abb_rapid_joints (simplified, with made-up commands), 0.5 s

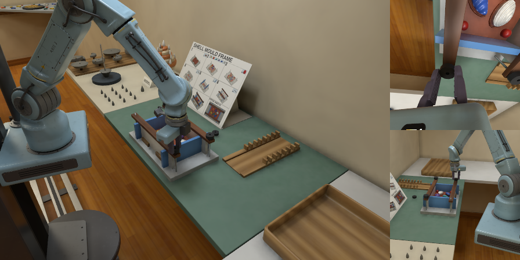R joints 38 34 7 109 -17 43 15, 466 -260 125, 0 1 -100, 81 59 0, 27. Torso joints 509. Base. Camera 265 -961 657, 29 78 -55, 94 -35 0
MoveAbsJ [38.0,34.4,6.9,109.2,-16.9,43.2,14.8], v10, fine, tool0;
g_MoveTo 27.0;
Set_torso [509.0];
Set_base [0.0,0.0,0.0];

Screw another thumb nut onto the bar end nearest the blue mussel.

MoveAbsJ [27.7,35.7,-9.1,107.2,-2.0,44.6,63.4], v150, fine, tool0;
g_MoveTo 0.0;
Set_torso [509.8];
Set_base [0.0,0.1,0.0];
